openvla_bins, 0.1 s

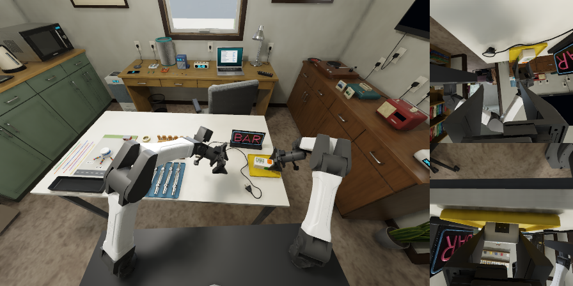R 333 134 871, -79 26 56, -22 73 -65, 60. L 54 114 712, 86 40 32, 12 -76 64, 75. Camera 764, 0 -66 -75

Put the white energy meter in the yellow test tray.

128 128 128 128 128 129 169 128 128 128 128 128 128 254
